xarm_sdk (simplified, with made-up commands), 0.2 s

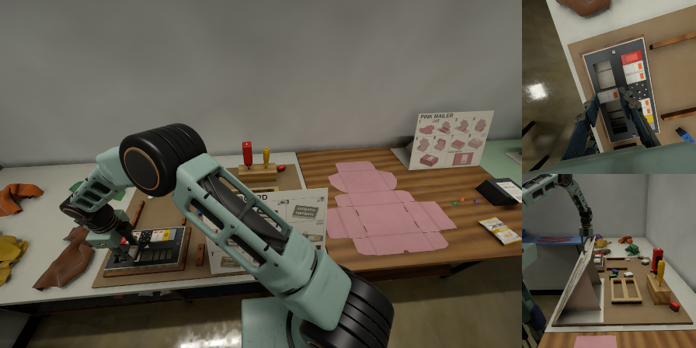R 309 557 108, 0 9 -100, 100 0 0, 43. Base. Camera 0 129 780, 69 -5 -73, -8 -100 0
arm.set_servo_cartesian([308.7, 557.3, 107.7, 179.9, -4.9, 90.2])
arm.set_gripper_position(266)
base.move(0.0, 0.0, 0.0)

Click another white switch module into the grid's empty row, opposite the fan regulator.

arm.set_servo_cartesian([309.5, 555.2, 102.7, 179.9, -4.9, 90.2])
arm.set_gripper_position(212)
base.move(0.0, 0.1, 0.0)
